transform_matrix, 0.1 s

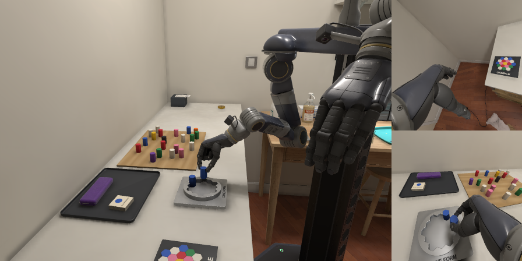R 421 -235 78, 51 13 -85, 23 -97 0, 8, tips 16 32 124, 16 64 125, 7 45 63, -10 43 56, -22 42 51. L 559 241 353, 0 0 -100, -100 0 0, 96, tips 15 12 123, 21 -106 124, 4 -106 125, -13 -107 122, -28 -104 102. Base. Camera 957 401 522, -58 -74 -34, -79 62 -1
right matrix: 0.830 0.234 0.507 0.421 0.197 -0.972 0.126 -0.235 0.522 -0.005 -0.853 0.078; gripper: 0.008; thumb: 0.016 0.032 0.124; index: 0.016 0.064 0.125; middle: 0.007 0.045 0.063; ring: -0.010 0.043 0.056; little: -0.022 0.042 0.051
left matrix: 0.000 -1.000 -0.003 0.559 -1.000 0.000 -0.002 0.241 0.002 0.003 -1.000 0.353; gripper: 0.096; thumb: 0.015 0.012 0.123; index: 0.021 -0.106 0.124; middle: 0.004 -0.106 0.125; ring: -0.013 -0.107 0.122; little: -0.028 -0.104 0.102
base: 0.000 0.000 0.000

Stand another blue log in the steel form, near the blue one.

right matrix: 0.831 0.230 0.507 0.420 0.194 -0.973 0.123 -0.235 0.522 -0.004 -0.853 0.076; gripper: 0.000; thumb: 0.017 0.043 0.121; index: 0.017 0.053 0.123; middle: 0.007 0.045 0.064; little: -0.021 0.041 0.051
left matrix: 0.000 -1.000 -0.002 0.559 -1.000 0.000 -0.001 0.241 0.001 0.002 -1.000 0.353
